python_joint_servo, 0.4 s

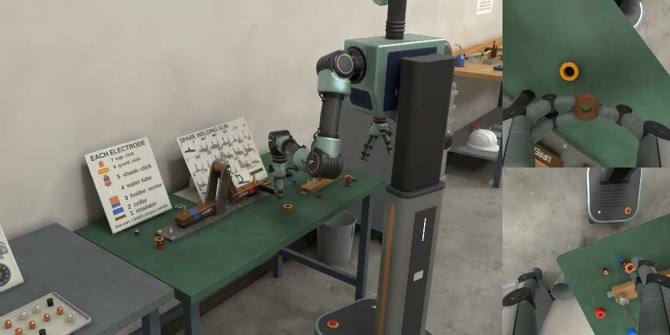R joints -15 -1 125 -1 -111 -90, 325 -236 145, 0 0 -100, 0 100 0, 126, tips 0 -75 146, 12 74 147, -12 74 147. L joints -21 17 116 16 -94 -22, 303 298 77, 0 0 -100, -87 50 0, 28, tips 0 24 129, 12 -22 130, -12 -21 131. Torso joints 825. Base. Camera -1295 1374 940, 80 -48 -36, -51 -86 -1
right.servo_j([-0.256, -0.013, 2.188, -0.014, -1.933, -1.578])
right.gripper.move(0.126)
right.move_thumb(0.000, -0.075, 0.146)
right.move_index(0.012, 0.074, 0.147)
right.move_middle(-0.012, 0.074, 0.147)
left.servo_j([-0.373, 0.303, 2.032, 0.284, -1.640, -0.392])
left.gripper.move(0.028)
left.move_thumb(0.000, 0.024, 0.129)
left.move_index(0.012, -0.022, 0.130)
left.move_middle(-0.012, -0.021, 0.131)
torso.move(0.825)
base.move(0.000, 0.000, 0.000)

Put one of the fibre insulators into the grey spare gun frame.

right.servo_j([-0.257, -0.011, 2.189, -0.011, -1.932, -1.577])
left.servo_j([-0.373, 0.302, 2.032, 0.283, -1.641, -0.392])
left.gripper.move(0.014)
left.move_thumb(0.000, 0.017, 0.126)
left.move_index(0.012, -0.015, 0.128)
left.move_middle(-0.012, -0.014, 0.128)
base.move(-0.005, 0.116, 0.163)
